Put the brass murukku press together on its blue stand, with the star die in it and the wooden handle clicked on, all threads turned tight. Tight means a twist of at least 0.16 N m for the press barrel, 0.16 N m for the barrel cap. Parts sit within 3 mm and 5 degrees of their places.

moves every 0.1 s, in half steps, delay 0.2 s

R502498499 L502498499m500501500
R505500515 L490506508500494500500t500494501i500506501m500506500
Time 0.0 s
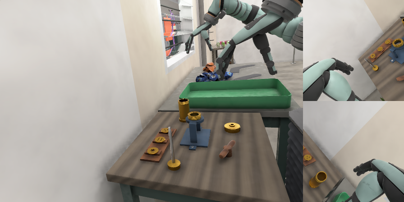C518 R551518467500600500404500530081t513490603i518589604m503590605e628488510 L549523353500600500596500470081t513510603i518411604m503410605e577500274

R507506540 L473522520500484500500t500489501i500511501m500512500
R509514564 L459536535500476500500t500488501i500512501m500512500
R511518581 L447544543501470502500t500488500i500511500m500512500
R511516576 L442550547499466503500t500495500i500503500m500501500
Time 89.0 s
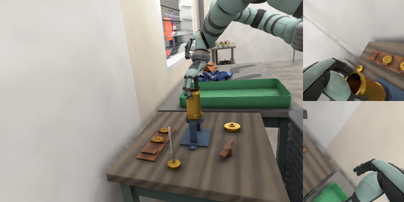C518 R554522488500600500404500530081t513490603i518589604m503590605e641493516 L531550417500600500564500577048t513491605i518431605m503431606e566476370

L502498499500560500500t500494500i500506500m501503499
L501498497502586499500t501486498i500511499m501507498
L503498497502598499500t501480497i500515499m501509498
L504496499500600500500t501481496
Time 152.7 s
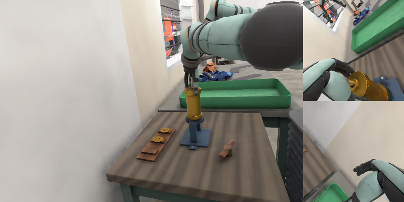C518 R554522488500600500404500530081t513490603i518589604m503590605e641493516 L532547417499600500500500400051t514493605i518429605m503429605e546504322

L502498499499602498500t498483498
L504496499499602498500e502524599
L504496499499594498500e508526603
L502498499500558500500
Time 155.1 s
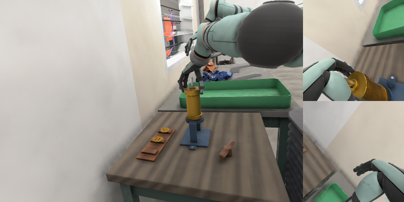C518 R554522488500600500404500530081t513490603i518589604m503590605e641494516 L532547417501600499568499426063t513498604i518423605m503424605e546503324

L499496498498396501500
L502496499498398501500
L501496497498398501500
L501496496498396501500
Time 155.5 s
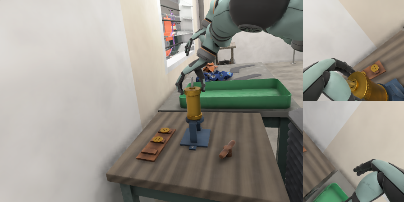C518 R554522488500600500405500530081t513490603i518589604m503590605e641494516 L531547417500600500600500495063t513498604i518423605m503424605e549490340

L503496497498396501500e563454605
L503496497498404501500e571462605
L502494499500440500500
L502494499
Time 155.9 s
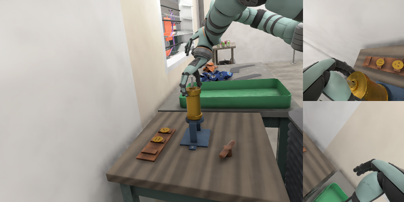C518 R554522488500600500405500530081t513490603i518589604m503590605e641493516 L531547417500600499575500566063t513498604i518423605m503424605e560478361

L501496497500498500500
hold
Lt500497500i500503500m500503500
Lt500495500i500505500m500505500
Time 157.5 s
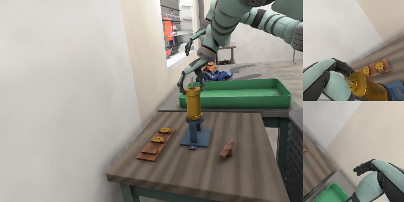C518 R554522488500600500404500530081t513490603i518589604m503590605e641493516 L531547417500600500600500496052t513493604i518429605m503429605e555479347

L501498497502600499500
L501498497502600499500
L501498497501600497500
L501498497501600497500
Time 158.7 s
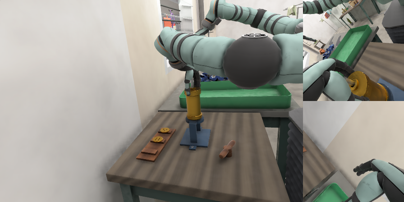C518 R554522488500600500404500530081t513490603i518589604m503590605e641493516 L531547417500600500430500428052t514492604i518428605m504429605e544513335

L504498499500522500500
L504496499t498483498
hold
hold
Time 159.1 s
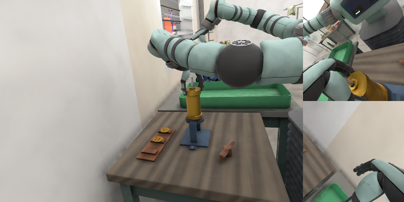C518 R554522488500600500404500530081t513490603i518589604m503590605e641494516 L531547417500600500409500458052t514492604i518428605m504429605e545516347

L504496499500498500500t499487499i499508500m500505500
L504496499500494500500t499496500i500503500m500502500
L504496499500488500500t500501500i500499500m500499500
L502498499499476498500t500501500i500499500m500499500
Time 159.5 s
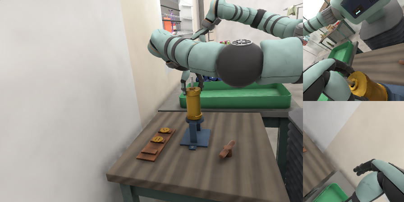C518 R554522488500600500404500530081t513490603i518589604m503590605e641494516 L531547417500600500410500456052t513493604i518428605m504428605e545516347

L502498499500444500500t501501500i500498500m500498500
L504496499500414500500t501501500i500497500m500497500
L503496497502400499500t501504500i500495500m500495500
L501496497502398499500i500497500m500497500
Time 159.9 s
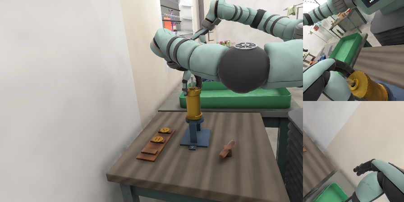C518 R554523488500600500404500530081t513490603i518589604m503590605e641494516 L532547417500600499428499431056t513496604i518427605m504427605e544517341

L502496499503398501500t500503500i499498500m500498500
L502498499503398501500t499501500e508466455
L502496499502398499500t499500500
L502496499502398499500
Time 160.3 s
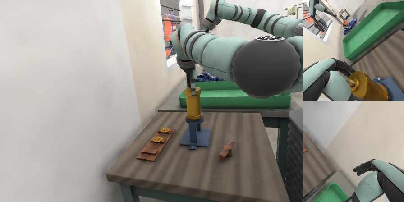C518 R554522488500600500404500530081t513490603i518589604m503590605e641494516 L531547417499600499497499400063t513499604i518423605m504423605e544514325

L502498499500398500500t500499500
L502496499500398500500
L500496500500398500500
L499496498501396502500
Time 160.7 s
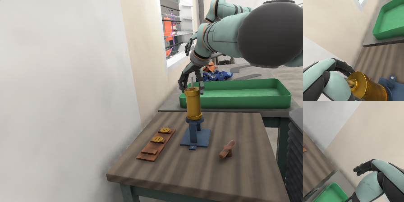C518 R554522488500600500405500530081t513490603i518589604m503590605e641493516 L532548417500600499568499426063t513499604i517423605m504423605e546503324

L499496498501396502500
L501496497500396500500
L501496497498398501500
L501496497498396501500
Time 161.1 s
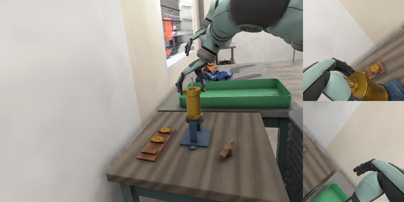C518 R554522488500600500404500530081t513490603i518589604m503590605e641493516 L531548417500600501600500495063t513498604i517423605m504423605e549490340

L503496497497396499500e559460607
L503496497497404499500e571462605
L502492499501442502500
L502492499501480502500
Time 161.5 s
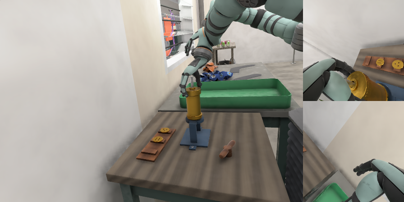C518 R554523488500600500404500530081t513490603i518589604m503590605e641493516 L531548417501600499575500567063t513498604i517423605m504423605e559479361

hold
hold
hold
hold
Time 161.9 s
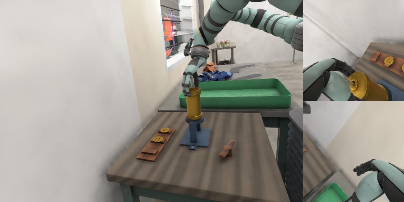C518 R554522488500600500404500530081t513490603i518589604m503590605e641493516 L531547417500600500562500579063t513498604i517423605m504423605e566476369

L504496499500502500500t500494500i500506500m500505500
hold
L501498497502504499500m500505500
L501498497500508500500t500495500i500501500m500505500
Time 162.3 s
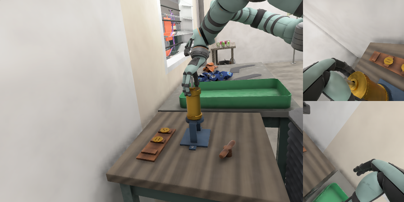C518 R554522488500600500404500530081t513490603i518589604m503590605e641493516 L531547417500600499563500578058t513496604i517425605m504425605e566476369

L501496497500516500500t500497500i500502500m500501500
L501496497500530500500t500490500i500507500m500502500
L501498497500560500500t500484499i500511500m500504499
L501498497502588499500t500482498i500512499m500505499
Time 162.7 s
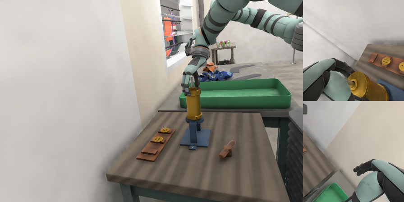C518 R554522488500600500404500530081t513490603i518589604m503590605e641493516 L531547417500600499570500572054t513494604i517427605m503428605e565475367

L501498497502598499500t501482498i500512499m500507499
L501498497500600500500
L501498497500600500500
L502498499502600499500
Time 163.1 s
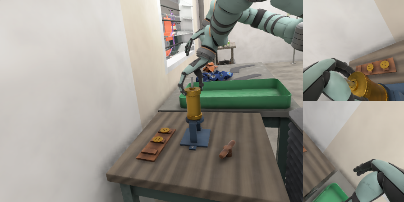C518 R554522488500600500404500530081t513490603i518589604m503590605e641493516 L531547417500600500599500514052t512493604i518429605m503429605e557477352

L501498497502602499500
L501498497502600499500
L501498497500600500500
L501498497500602500500
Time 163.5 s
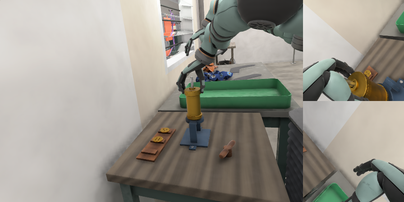C518 R554522488500600500404500530081t513490603i518589604m503590605e641493516 L532547417500600500581500442052t513493604i518429605m503429605e549489332

L502498499501600497500
L502498499501600497500
L502498499501600497500
L502498499499602498500
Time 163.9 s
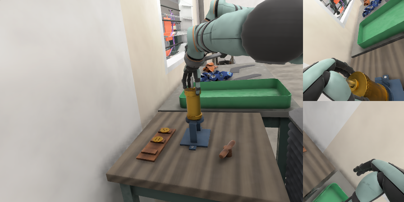C518 R554522488500600500404500530081t513490603i518589604m503590605e641493516 L532547417499600499519499402052t514493604i518429605m503429605e546501322

L502498499499602498500
L502498499499602498500
L504498499499602498500t498482498m501505499
L504496499499594498500e508522603
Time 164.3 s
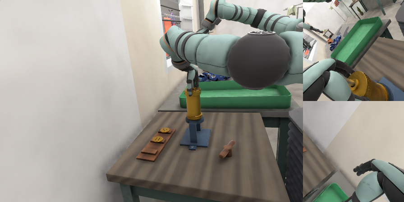C518 R554522488500600500405500530081t513490603i518589604m503590605e641493516 L532547417499600500445499416051t514493604i518429605m503429605e544512330

L502498499499558498500
L502498499499522498500
hold
hold
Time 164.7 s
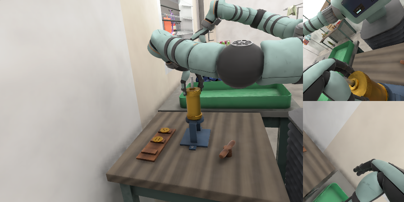C518 R554523488500600500404500530081t513490603i518589604m503590605e641493516 L531548417500600501410500457052t514493604i518429605m504429605e545516347

L504498499500498500500t499487499i499509500m500504500
L504498499500494500500t500496500i500503500m500501500
L504496499500488500500t500501500i500499500m500499500
L504498499500476500500i500499500m500499500
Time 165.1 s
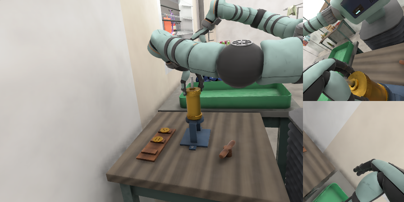C518 R554522488500600500404500530081t513490603i518589604m503590605e641493516 L531548417500600501410500457052t513493604i518429605m504429605e545516347

L502498499500444500500t500501500i500498500m500498500
L502498499500414500500t501501500i500497500m500497500
L503496497500400500500t501504500i500495500m500496500
L503496497502398499500i500497500
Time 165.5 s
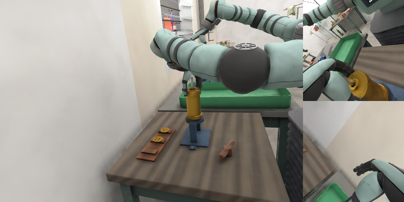C518 R554523488500600500404500530081t513490603i518589604m503590605e641493516 L531548417499600500428499431056t512496604i518427605m504427605e544517341

L502496499502398499500m500498500
L502496499502398499500t500501500i499500500
L502496499502398499500e507458477
L502498499502398499500t500499500
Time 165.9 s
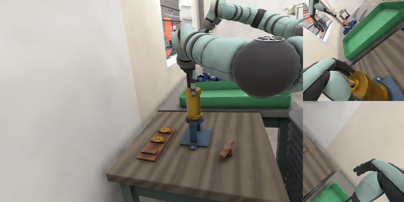C518 R554522488500600500404500530081t513490603i518589604m503590605e641493516 L531548417500600499497499400063t513499604i518423605m504424605e544515325

L502498499500398500500
L502496499500398500500
L500494500501396502500
L500494500501396502500
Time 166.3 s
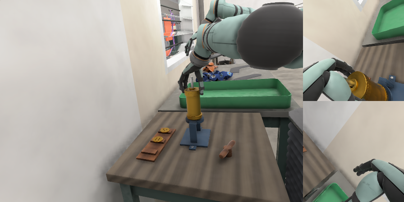C518 R554522488500600500404500530081t513490603i518589604m503590605e641493516 L532548417501600499567499426063t513499604i517423605m504424605e546503324

L499496498500396500500
L501496497500396500500
L501496497498398501500
L501496497498398501500
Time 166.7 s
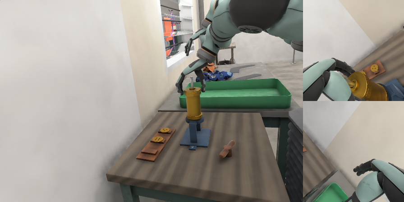C518 R554522488500600500404500530081t513490603i518589604m503590605e641493516 L531548417501600501600499495063t513498604i517423605m504423605e549490340

L503498497498398501500e561456606
L503496497498404501500e571462603
L502492499500440500500e550480567
L502494499500480500500
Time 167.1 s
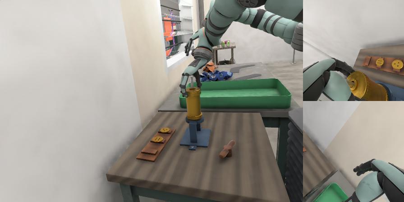C518 R554522488500600500405500530081t513490603i518589604m503590605e641493516 L531548417500600499575500566063t513498604i517423605m504423605e559479361

hold
hold
hold
hold
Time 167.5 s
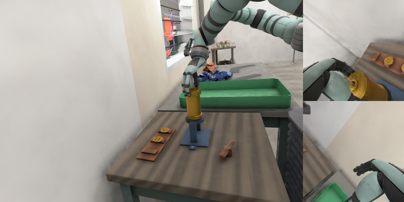C518 R554522488500600500404500530081t513490603i518589604m503590605e641493516 L531547417500600500562500578063t513498604i517423605m504423605e566475369

Lt499494500i500505500m500505500
L501498497500502500500
L501498496502504499500i500505500m500505500
L501496497502508499500t500495500i500505500m500505500
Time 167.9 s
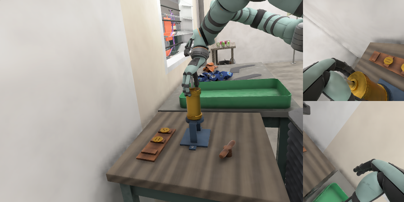C518 R554522488500600500404500530081t513490603i518589604m503590605e641494516 L531548417500600499562501578058t513496604i517426605m504425605e566475370

L501496497500516500500t500494500i500504500m500501500
L503498497500530500500t501488500i500507500m500503500
L503498497500560500500t501482498i500510499m500505499
L501498497500588500500
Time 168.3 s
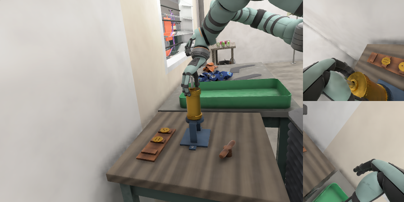C518 R554522488500600500404500530081t513490603i518589604m503590605e641494516 L531548417500600500570500572054t513494604i517428605m503428605e565475368

L501498497502598499500t500482498i500512499m500507499
L501498497502600499500
L502496499502600499500
L502496499500600500500
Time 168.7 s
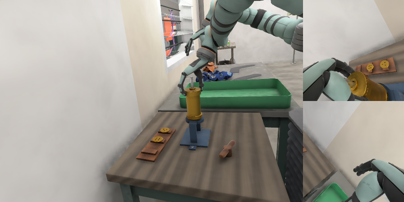C518 R554522488500600500404500530081t513490603i518589604m503590605e641494516 L531548417500600500599500515052t513492604i517428605m503428605e558476353

L501498497500600500500
L501498497502602499500
L501498497502600499500
L501498497502600499500
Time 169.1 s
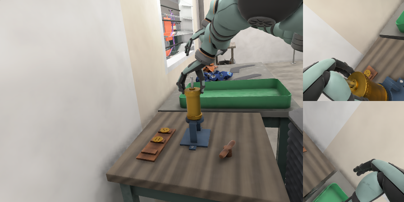C518 R554522488500600500404500530081t513490603i518589604m503590605e641494516 L532548417500600499581500442052t512493604i518429605m503429605e549488332

L501498497501600497500
L499498498499600498500
L500498500499602498500
L502498499501602497500
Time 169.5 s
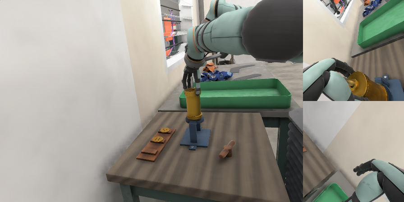C518 R554522488500600500404500530081t513490603i518589604m503590605e641494516 L532548417499600499519499402052t513493604i518429605m503429605e546501322

L502498499501600497500
L502498499499602498500
L504496499499602498500
L504496499499594498500e508524605
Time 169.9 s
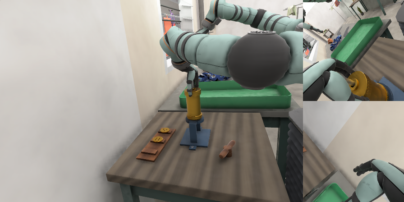C518 R554522488500600500404500530081t513490603i518589604m503590605e641494516 L532548417499600500446500416051t514493604i518429605m503429605e544512330

L502496499499560498500t498482498m501505499
hold
hold
hold
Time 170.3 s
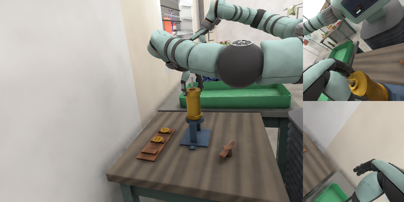C518 R554522488500600500404500530081t513490603i518589604m503590605e641493516 L531548417500600501410500457051t514493605i518429605m504429605e545516347

L504496499500498500500t499487499i499509500m500505500
L504496499500496500500t500496500i500503500m500502500
L504496499500488500500t500501500i500499500m500499500
L504498499500476500500t500501500i500499500m500499500
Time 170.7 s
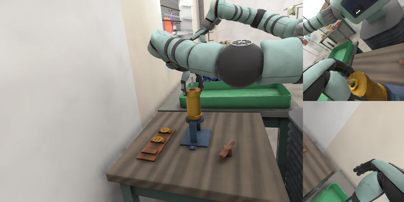C518 R554522488500600500404500530081t513490603i518589604m503590605e641493516 L531548417500600500410500456052t513493604i518428605m504428605e545516347

L502498499500444500500t500501500i500498500m500498500
L502498499500414500500t501501500i500497500m500497500
L503496497500400500500t501504500i500495500m500495500
L503496497502398499500i500497500m500497500
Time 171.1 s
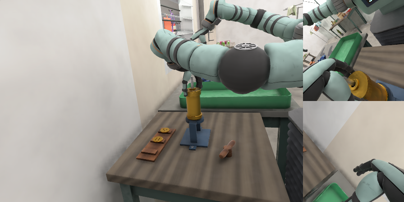C518 R554523488500600500404500530081t513490603i518589604m503590605e641493516 L531548417500600499428499431056t512496604i518427605m504427605e544518341

L502496499502398499500
L502496499502398499500t500501500
L502496499503398501500t500499500e507456477
L502498499502398499500
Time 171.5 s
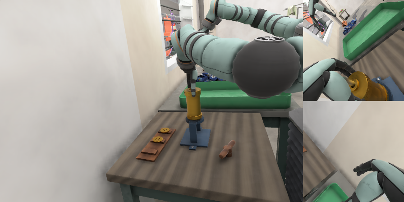C518 R554522488500600500404500530081t513490603i518589604m503590605e641493516 L532548417500600499497499400063t513499604i518423605m504424605e544515325

L502498499502398499500
L500496500500398500500
L499496498500396500500
L499496498501396502500
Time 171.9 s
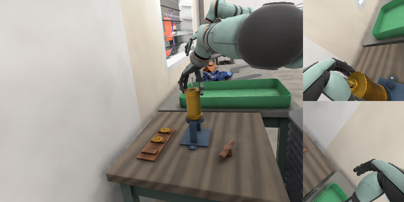C518 R554522488500600500404500530081t513490603i518589604m503590605e641493516 L532548417500600500567500426063t513498604i518423605m504424605e546503324

L500496500499396503500
L501496497498396501500
L501494497498396501500
L501494497498398501500
